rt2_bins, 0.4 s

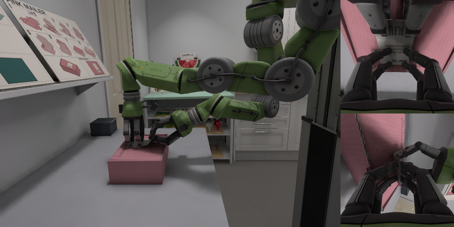R 507 -16 967, 90 2 -43, 43 1 90, 0, tips 18 -6 145, 18 6 147, -18 7 146, -18 -6 146. L 575 -12 955, -1 0 -100, -2 100 0, 23, tips 19 20 146, 18 -19 146, -18 -20 146, -18 20 147. Base. Camera 376 718 1215, 9 -97 -22, -100 -8 -4

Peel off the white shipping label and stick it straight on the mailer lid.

0 127 128 130 128 128 128 255 128 123 130 128 140 134 128 138 132 128 119 132 128 128 128 128 128 128 232 128 124 126 128 134 126 128 134 126 128 121 126 128 128 128
